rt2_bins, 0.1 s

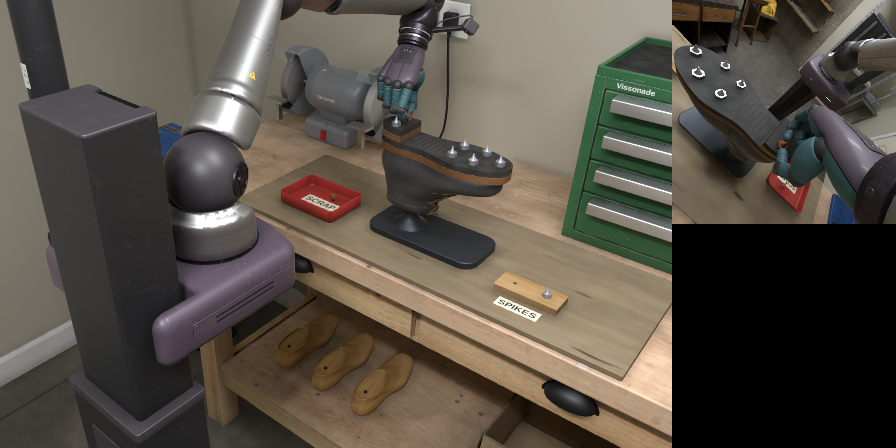R 562 7 239, -1 0 -100, -96 -27 1, 5, tips 18 32 106, 18 60 108, 6 43 74, -10 40 66, -21 39 59. Base. Camera -453 -669 727, 66 55 -51, 65 -76 1

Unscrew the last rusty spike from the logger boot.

0 127 128 128 129 128 146 252 128 127 128 128 129 128 128 128 128 128 128 128 128 128 128 128 128 128
